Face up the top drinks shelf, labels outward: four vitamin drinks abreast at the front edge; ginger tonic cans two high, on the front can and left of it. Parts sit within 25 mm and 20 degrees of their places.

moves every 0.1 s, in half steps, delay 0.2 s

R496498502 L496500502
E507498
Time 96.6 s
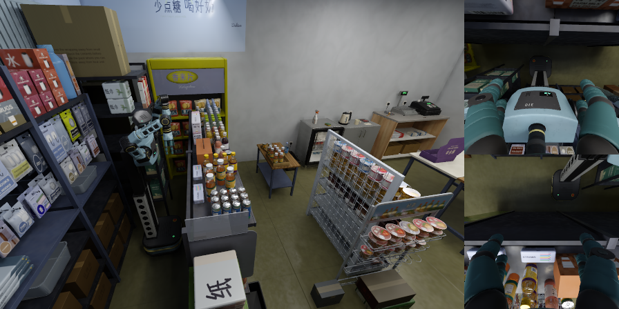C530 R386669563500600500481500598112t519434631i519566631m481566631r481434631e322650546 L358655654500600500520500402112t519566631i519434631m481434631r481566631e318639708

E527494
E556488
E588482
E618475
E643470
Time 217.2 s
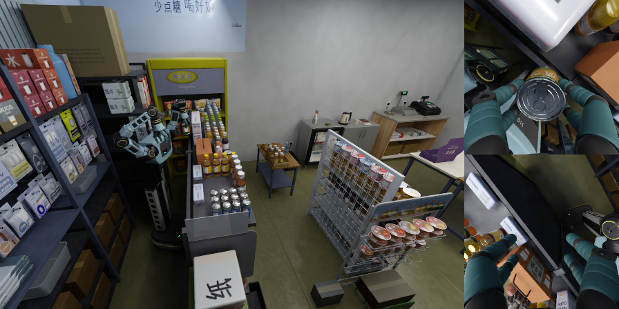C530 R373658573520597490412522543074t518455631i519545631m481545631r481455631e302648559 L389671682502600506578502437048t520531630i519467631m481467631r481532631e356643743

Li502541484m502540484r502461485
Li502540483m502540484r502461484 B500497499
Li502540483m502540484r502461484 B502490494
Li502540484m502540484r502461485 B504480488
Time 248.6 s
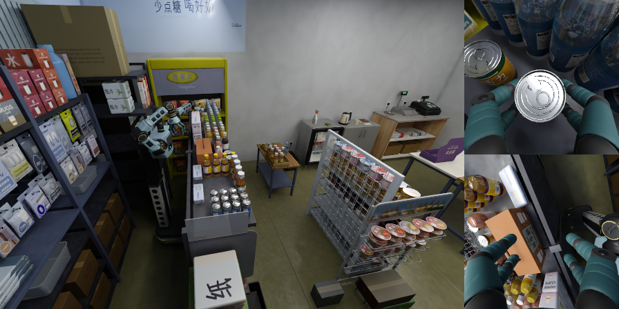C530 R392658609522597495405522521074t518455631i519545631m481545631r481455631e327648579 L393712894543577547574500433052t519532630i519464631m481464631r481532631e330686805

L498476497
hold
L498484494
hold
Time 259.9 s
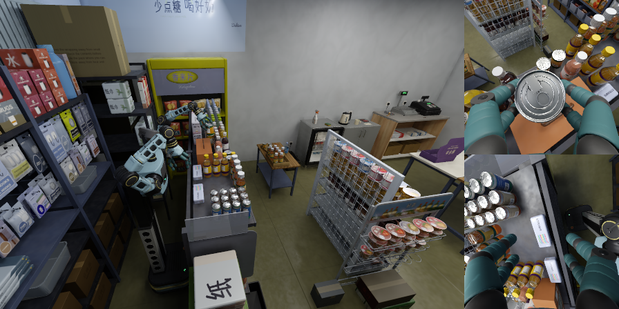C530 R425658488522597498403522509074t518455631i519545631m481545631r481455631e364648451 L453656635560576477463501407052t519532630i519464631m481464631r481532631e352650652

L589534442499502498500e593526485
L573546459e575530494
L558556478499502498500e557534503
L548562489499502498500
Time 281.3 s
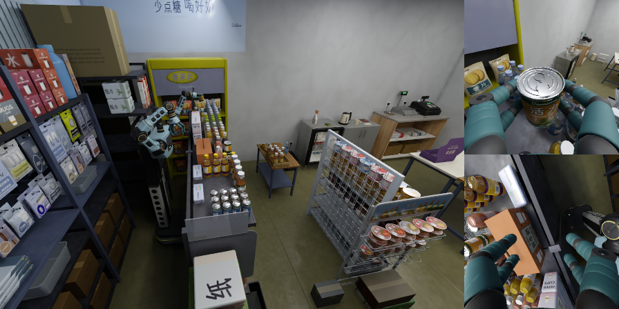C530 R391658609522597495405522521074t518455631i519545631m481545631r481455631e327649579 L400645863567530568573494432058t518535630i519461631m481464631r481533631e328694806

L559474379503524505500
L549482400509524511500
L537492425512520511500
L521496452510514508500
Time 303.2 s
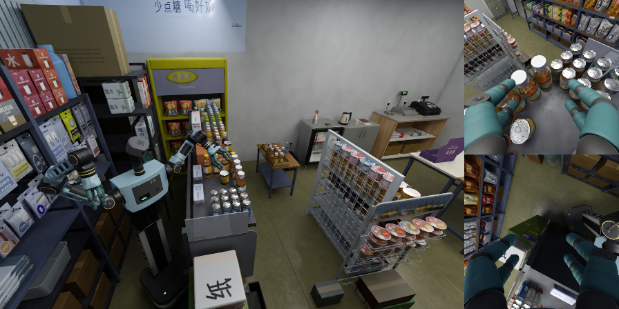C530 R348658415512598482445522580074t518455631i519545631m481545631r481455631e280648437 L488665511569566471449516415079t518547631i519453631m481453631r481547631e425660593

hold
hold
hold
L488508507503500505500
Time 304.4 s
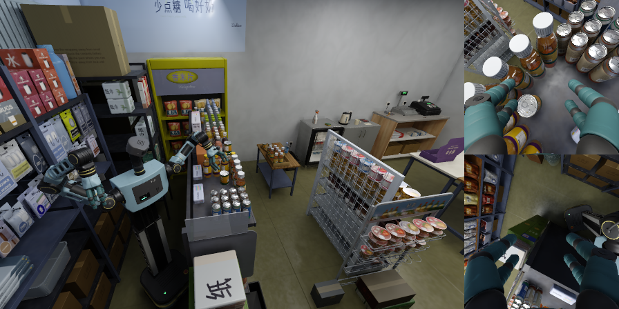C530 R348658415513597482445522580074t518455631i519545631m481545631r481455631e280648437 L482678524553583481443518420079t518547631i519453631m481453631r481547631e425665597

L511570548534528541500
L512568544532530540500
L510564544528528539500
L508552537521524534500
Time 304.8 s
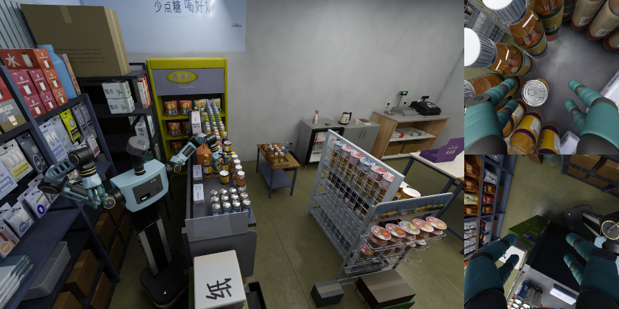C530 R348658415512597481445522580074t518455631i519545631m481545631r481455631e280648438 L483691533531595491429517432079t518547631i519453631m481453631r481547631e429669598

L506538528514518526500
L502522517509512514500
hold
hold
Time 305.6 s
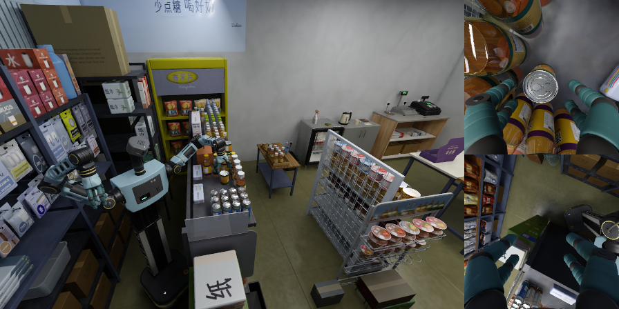C530 R348658415512597481445522580074t518455631i519545631m481545631r481455631e280649438 L485700540510599501417509445079t518547631i519453631m481453631r481547631e432670595

L499520504
L499538506t500494500i500505500m500506500
L499552506502500500500t500494500i500505500m500506500r500495500
L497552503t500494500i500505500m500506500r500495500
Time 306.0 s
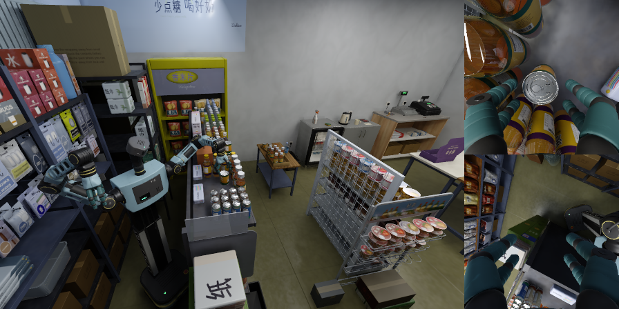C530 R348658415512597482445522580074t518455631i519545631m481545631r481455631e280648438 L485702540511599501417509445070t518542631i519456631m481458631r481542631e433671595

L498544501t500495500i500505500m500505500r500495500
L498526501t500495500i500505500m500505500r500495500
Lt500495500i500505500m500505500r500495500
L496504501t500495500i500501500m500500501r500495500
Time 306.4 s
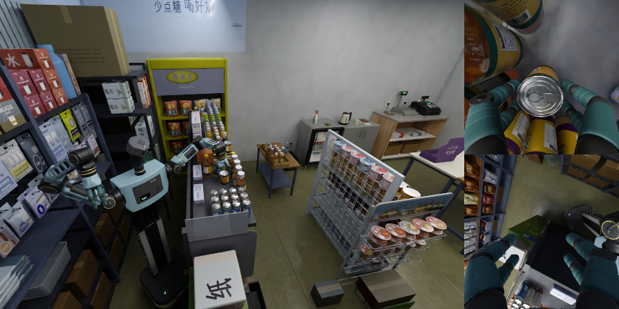C530 R348658415512597481445522580074t518455631i519545631m481545631r481455631e280648438 L485710540510599502417510445058t518536631i519462631m481463631r481537631e434675597

Lt500501500m500499500r500495500
Lr500495500
Lr500495500
Lt500494500i500509499m500509499r500492499
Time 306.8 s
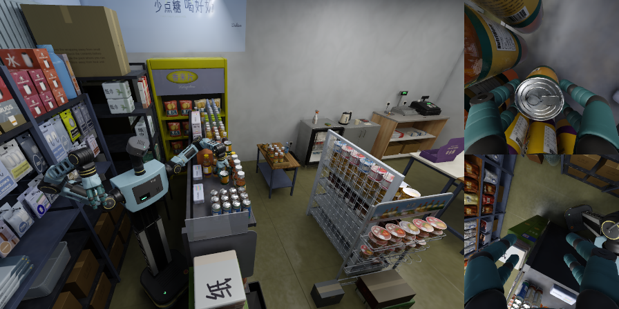C530 R348658415512597482445522580074t518455631i519545631m481545631r481455631e280648438 L485711540510599502417510445056t518534631i519462631m481463631r481532631e434676597

Lt500482497i500526495m500525495r500476494
Lt500474492i500540487m500539487r500463485
Lt500473491i500542485m500541485r500460482
L496492501
L496486501
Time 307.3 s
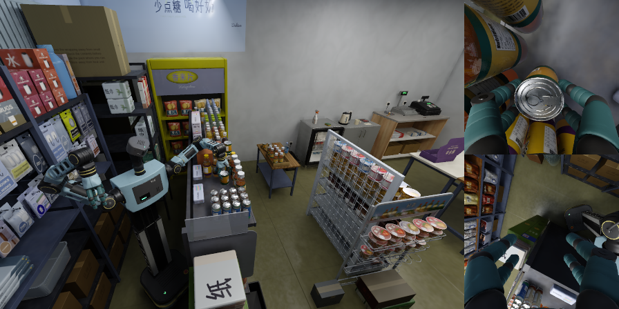C530 R348658415512597481445522580074t518455631i519545631m481545631r481455631e280648438 L485711540510599502417509445051t519531630i519464631m481466631r481529631e434676597

L496480501
L496476501
hold
L496488499
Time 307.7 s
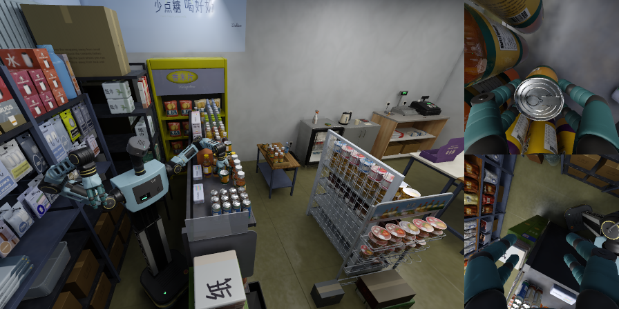C530 R349658415512597481445522580074t518455631i519545631m481545631r481455631e280648438 L485709541510599502417510445050t519531630i519464631m481466631r481529631e434675597

hold
L496494499
hold
hold
hold
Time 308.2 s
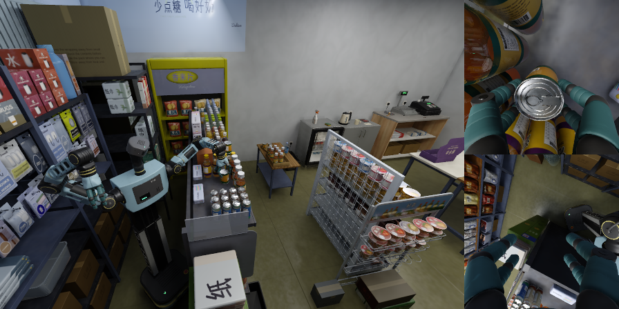C530 R348658415512597481445522580074t518455631i519545631m481545631r481455631e280648438 L485708540510599502417509445050t519531630i519464631m481466631r481529631e433674597

hold
L494496501
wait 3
L496480501500498498500
L493458504499494498500
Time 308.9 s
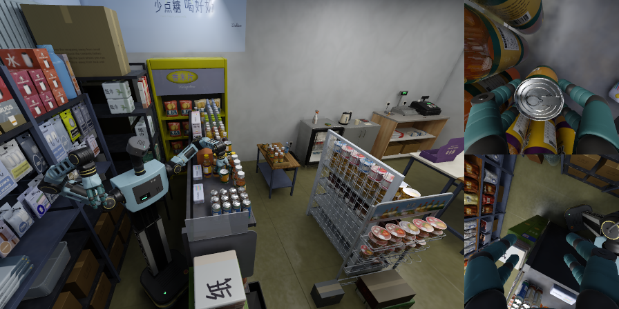C530 R348658415512597481445522580074t518455631i519545631m481545631r481455631e280648438 L485708541510599502417510445050t519531630i519464631m481466631r481529631e433674597

L490422508499490496500
L487392513499488496500e464430479
L486370515499486496500e452410468
L486358517499484494500e442400458
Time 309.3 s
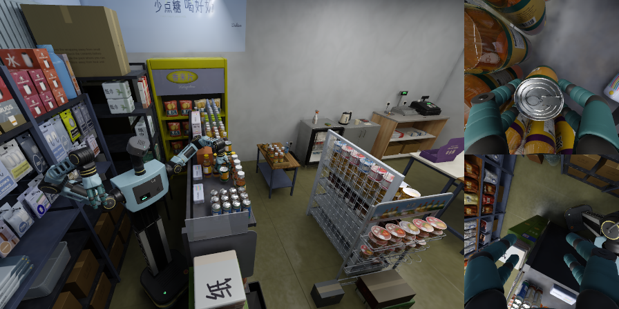C530 R349658415512597481445522580074t518455631i519545631m481545631r481455631e280649438 L485701541511599502419510443050t519531630i519464631m481466631r481529631e432672596

L486354515497482493500e448412451
L488356518498480491500
L492368527497474493500
L496386542496464493500
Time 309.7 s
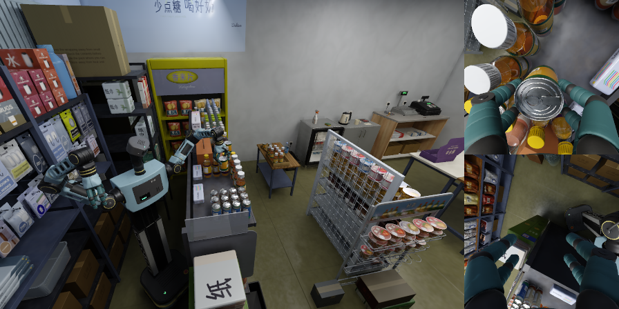C530 R348658415512597481445522580074t518455631i519545631m481545631r481455631e280648438 L483676544514599502425512434050t519531630i519464631m481466631r481529631e423655588

L504416571491442494500
L512446599487422495500
L518472625484402496500
L523486639482392496500
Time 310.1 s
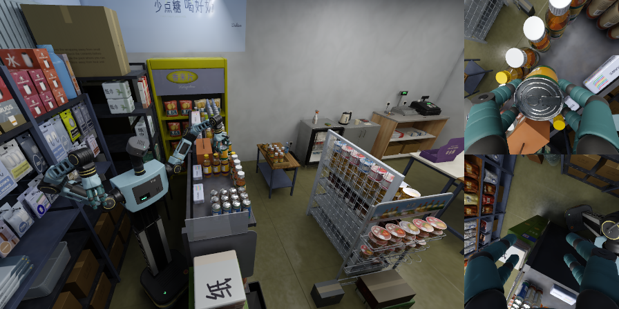C530 R348658415512597482445522580074t518455631i519545631m481545631r481455631e280648438 L483661551517599502441511420050t519531630i519464631m481466631r481529631e420650584

L524494641482388498500
L524500635482386498500
L522514614483386502500
L520530591486386507500t499475492i501542484m501540484r501462483
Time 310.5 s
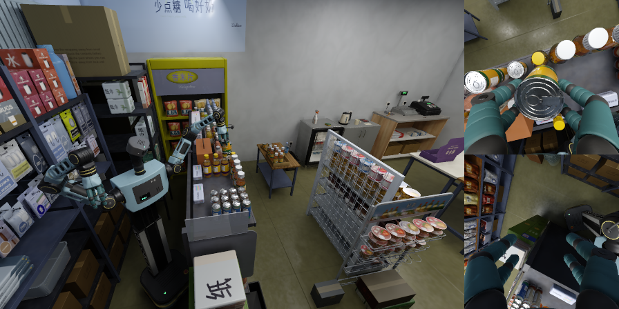C530 R348657416512597481445522580074t518455631i519545631m481545631r481455631e280648437 L488659575517599501503500400050t519531630i519464631m481466631r481529631e419651587

L517550566489386514500i501542484m501540484r501462483
L517564549492386517500i501542484m501540484r501462483
L516572539493384519500i501541485m501540485r501462483
L515572534497384520500i501541485m501540485r501462483
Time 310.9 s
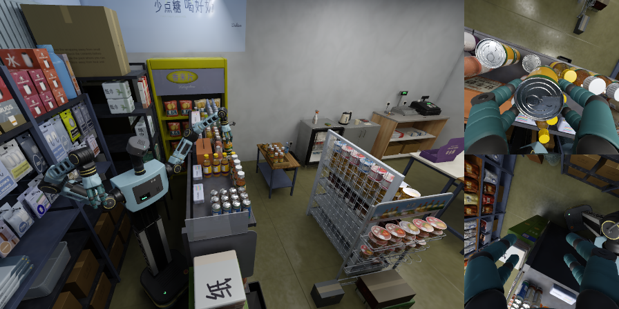C530 R348658415512597481445522580074t518455631i519545631m481545631r481455631e280648437 L491664587512599501555495416050t519531630i519464631m481466631r481529631e421653587

L513572534500386518500i501541484m501540484r501462483
L513570532504388517500i501541484m501540484r501462483
L510566529505402515500i501541485m501540485r501462483
L507560522505418514500i501541485m501540485r501462483
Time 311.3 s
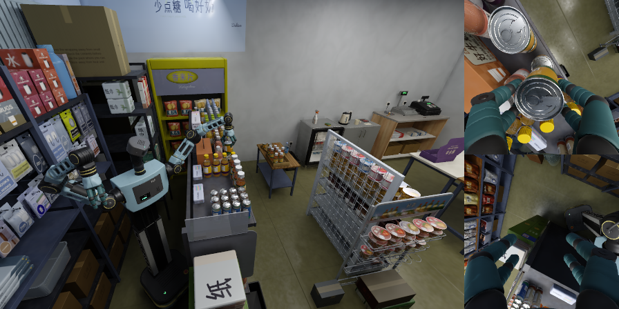C530 R349658415512597481445522580074t518455631i519545631m481545631r481455631e280648437 L494676593499600503594502466050t519531630i519464631m481466631r481529631e426656587

L503546515504446509500i501541485m501540485r501462483
L499532506503470505500i501541485m501540485r501462483
L496518501i501541485m501540485r501462483
L494508499i502541485m502540485r501462483
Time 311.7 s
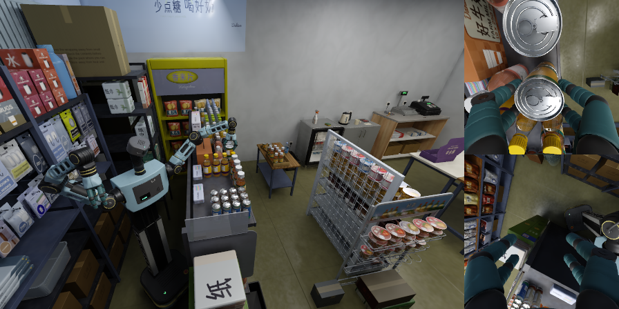C530 R349657415512597481445522580074t518455631i519545631m481545631r481455631e280648437 L496686597490599503599509509050t519531630i519465631m481466631r481529631e430659587

Li502541485m502540485r502462483
Li502541485m502540485r502462483
Li502541484m502540484r502462483
Li502541484m502540484r502462483
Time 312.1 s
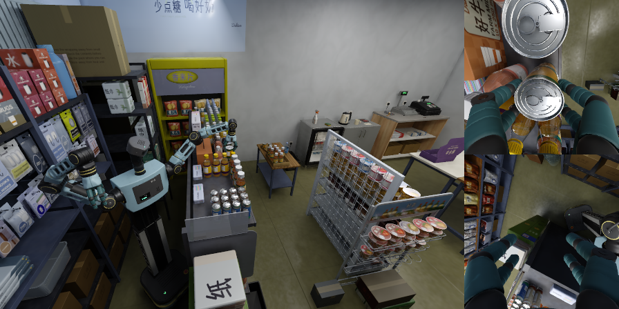C530 R348658415512597481445522580074t518455631i519545631m481545631r481455631e280649437 L496688597490599503599510512050t519531630i519465631m481466631r481529631e430659588

Li502541484m502540484r502462483
Li502541485m502540485r502462483
L496500499t499487497i501522495m501522495r501479494
Lt500499500i500500499m500500499r500499500
Lt500502500i500498500m500498500r500502500
Lt500504500i500497500m500497500r500504500
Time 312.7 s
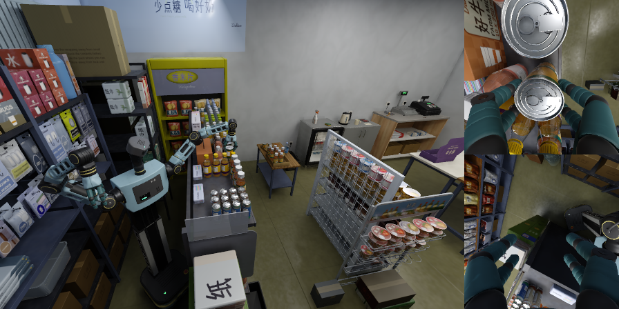C530 R348658415512597481445522580074t518455631i519545631m481545631r481455631e280648438 L496688597490599503599510512051t519531630i519464631m481466631r481529631e430660588

Lt500511500i500491500m500491500r500514500
Lt500518500i500485500m500485500r500520500
Lt500512501i500489500m500489500r500514500
Li500497500m500495500r500507500
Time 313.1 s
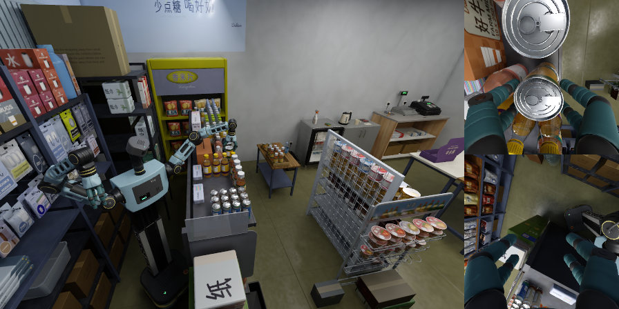C530 R348658415512597481445522580074t518455631i519545631m481545631r481455631e280648438 L495688597490599503599510512066t519539630i519457631m481459631r481538631e430660588

Li500502500m500500501
Lm500501500
hold
hold
hold
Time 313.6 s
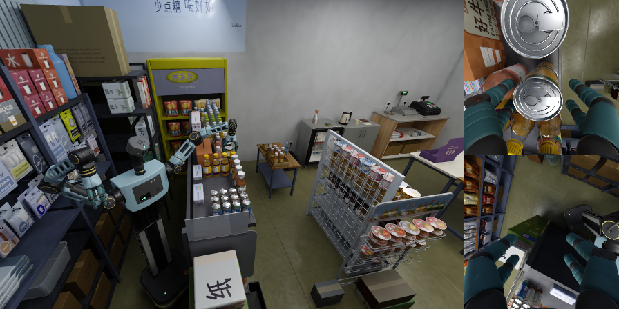C530 R348658415512597481445522580074t518455631i519545631m481545631r481455631e280648438 L496688597490599503599510512081t519549631i519451631m481452631r481548631e430660588

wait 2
L496496501
L496488501500500498500
L496474499
L493452496504500493500
L488430491503500488500
L478410480503500480500
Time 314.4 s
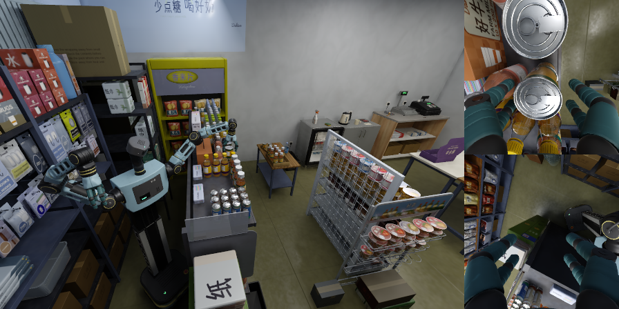C530 R348658415512597481445522580074t518455631i519545631m481545631r481455631e280648438 L496687597490599503599509512081t519549631i519451631m481452631r481548631e430659587

L460400470503500472500
L451406466503500468500
L448424469503500472500
L458450480501500480500
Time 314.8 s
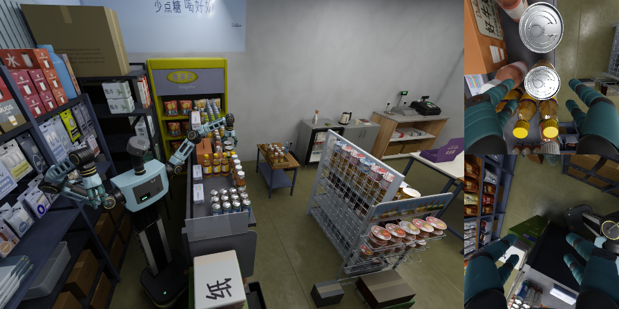C530 R349658415512597481445522580074t518455631i519545631m481545631r481455631e280648438 L494675594499600505599500512081t519549631i519451631m481452631r481548631e426655585

hold
hold
hold
hold
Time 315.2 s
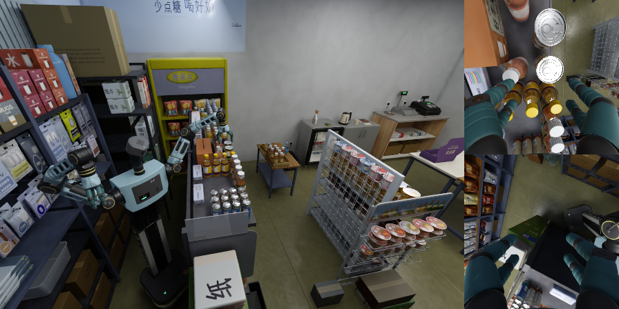C530 R348658415513597481445522580074t518455631i519545631m481545631r481455631e280648438 L487665590513599506598486511081t519549631i519451631m481452631r481548631e415650588

hold
hold
hold
L494498499
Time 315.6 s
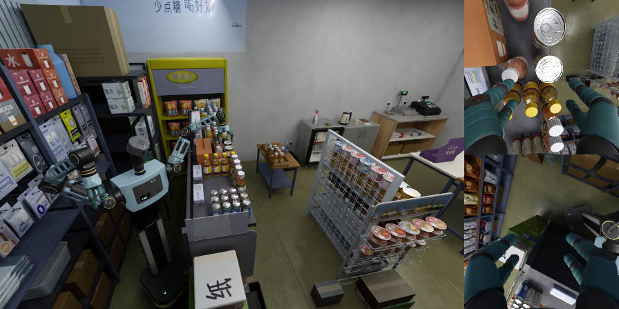C530 R349658415512597481445522580074t518455631i519545631m481545631r481455631e280648438 L488665590513599506598486512081t519549631i519451631m481452631r481548631e415650589

hold
L496498499
hold
hold
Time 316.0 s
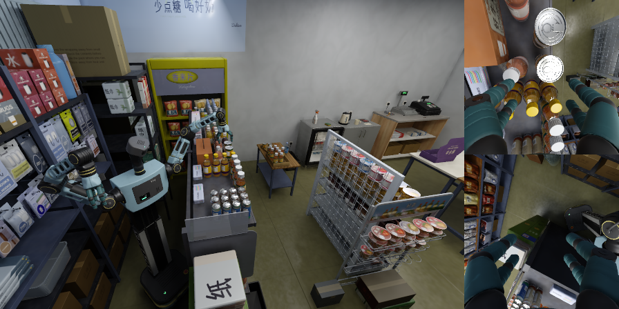C530 R348658415512597481445522580074t518455631i519545631m481545631r481455631e280648438 L487665590513599506598486512081t519549631i519451631m481452631r481548631e415650589

L496498499
hold
L494498499
L482494496501500496500
L465490494504500493500
L435480487508500483500e428506543
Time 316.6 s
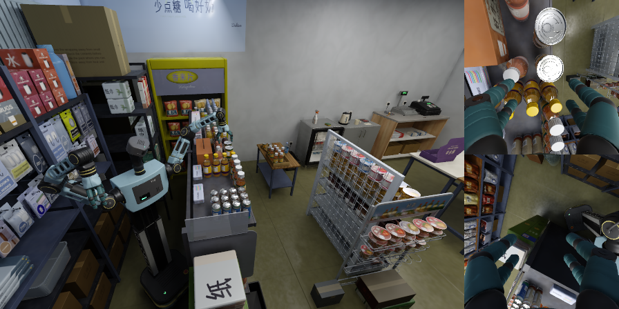C530 R348658415512597481445522580074t518455631i519545631m481545631r481455631e280648438 L487665590513599506598487511081t519549631i519451631m481452631r481548631e415650589

L406472480511500478500e412518559
L384464477513500472500e406532566
L375462474513500470500e415540564
L375462474515500471500e418538551
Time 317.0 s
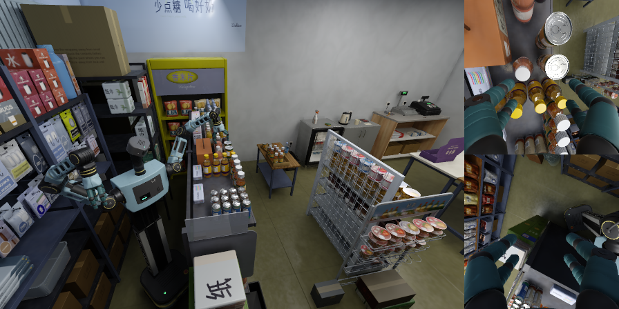C530 R349658415512598482445522580074t518455631i519545631m481545631r481455631e280648438 L478662588521597510597477511081t519549631i519451631m481452631r481548631e406651594

L383466474515500473500
L404472479511500478500
L428480483508500483500
L457488490
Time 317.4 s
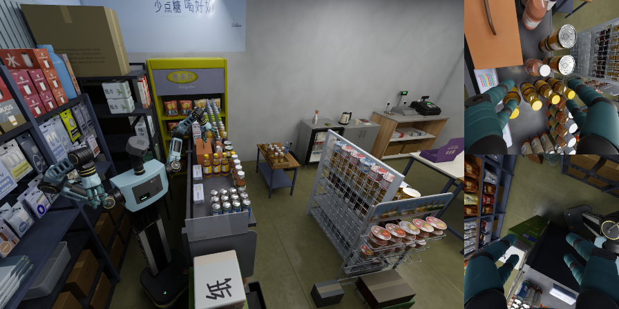C530 R348657415512597481445522580074t518455631i519545631m481545631r481455631e280648438 L459656584538591518592460508081t519549631i519451631m481452631r481548631e392657603

hold
hold
hold
L500500500
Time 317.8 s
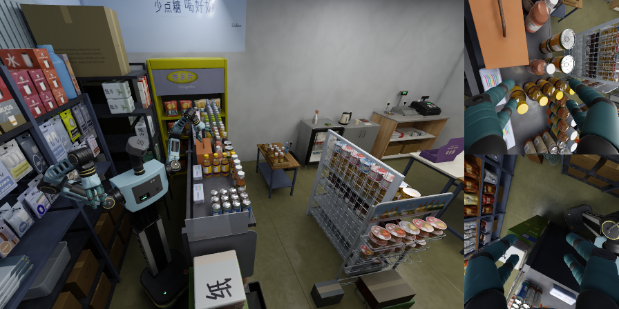C530 R348658415513597481445522580074t518455631i519545631m481545631r481455631e280648437 L451654583543588520589455507081t519549631i519451631m481452631r481548631e385659604

hold
hold
hold
L500498498
hold
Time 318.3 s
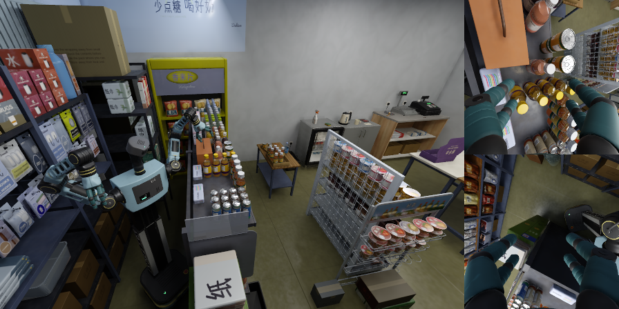C530 R348658415512597481445522580074t518455631i519545631m481545631r481455631e280648437 L452654583542588520589455507081t519549631i519451631m481452631r481548631e385659604

hold
hold
L500500500
hold
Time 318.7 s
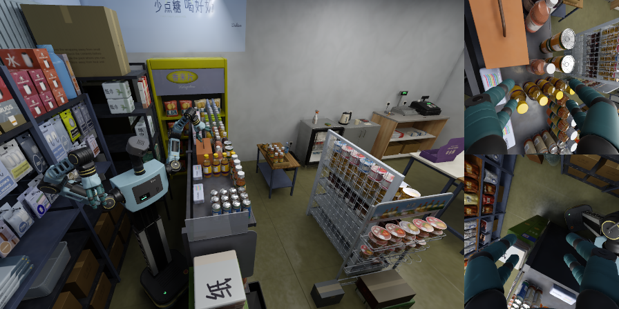C530 R348658415513597481445522580074t518455631i519545631m481545631r481455631e280648437 L452654582542588520589456507081t519549631i519451631m481452631r481548631e385658604

hold
hold
hold
hold
